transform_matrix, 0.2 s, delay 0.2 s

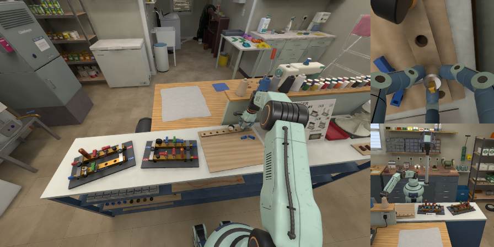R 593 -276 47, 0 0 -100, 72 -69 0, 22, tips 0 -19 146, 17 9 146, -16 10 146. Base. Head -6 47. Camera 51 202 715, 68 -7 -73, -11 -99 0
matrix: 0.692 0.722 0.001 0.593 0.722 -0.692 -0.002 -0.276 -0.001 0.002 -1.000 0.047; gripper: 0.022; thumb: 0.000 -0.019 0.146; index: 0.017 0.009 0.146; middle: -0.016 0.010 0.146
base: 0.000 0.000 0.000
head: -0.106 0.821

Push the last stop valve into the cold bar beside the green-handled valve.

matrix: 0.692 0.722 0.001 0.593 0.722 -0.692 -0.002 -0.276 -0.001 0.002 -1.000 0.051; gripper: 0.028; thumb: 0.000 0.014 0.124; index: -0.022 -0.012 0.112; middle: 0.022 -0.014 0.112
head: -0.108 0.821
